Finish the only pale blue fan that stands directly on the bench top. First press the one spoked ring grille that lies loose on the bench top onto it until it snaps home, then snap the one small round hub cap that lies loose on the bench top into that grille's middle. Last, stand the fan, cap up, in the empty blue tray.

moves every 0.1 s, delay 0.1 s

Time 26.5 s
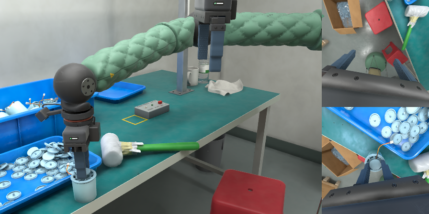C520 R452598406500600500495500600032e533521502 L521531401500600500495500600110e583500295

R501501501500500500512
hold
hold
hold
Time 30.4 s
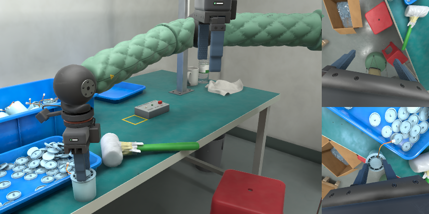C520 R452598406500600500495500600042e533521502 L521531401500600500495500600110e583500295

hold
hold
hold
hold
R501496501
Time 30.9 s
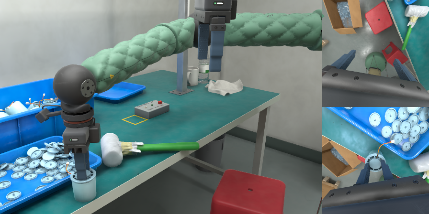C520 R452598406500600500495500600032e533521502 L521531401500600500495500600110e583500295

R501493501
R501492501
hold
R501496502
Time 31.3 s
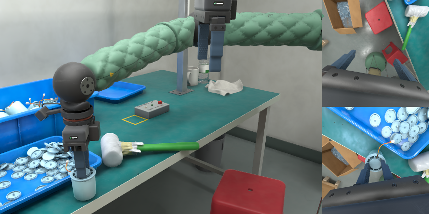C520 R452597406500600500495500600032e533520502 L521531401500600500495500600110e583500295

hold
hold
hold
R501502500
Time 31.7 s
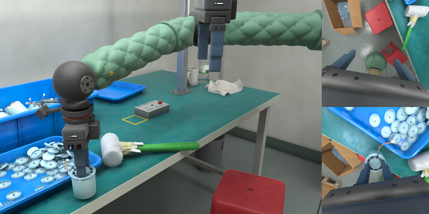C520 R452596406500600500495500600032e533520502 L521531401500600500495500600110e583500295

R501505500499500501500
R501505500
R501502501500500500514
R502500501500500500500
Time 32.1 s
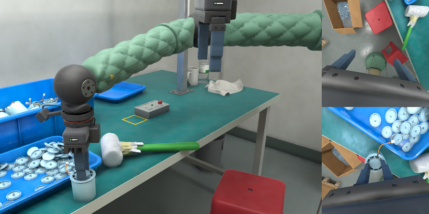C520 R451598406500600500495500600032e533521502 L521531401500600500495500600110e583500295

hold
hold
R501497501
R501492501
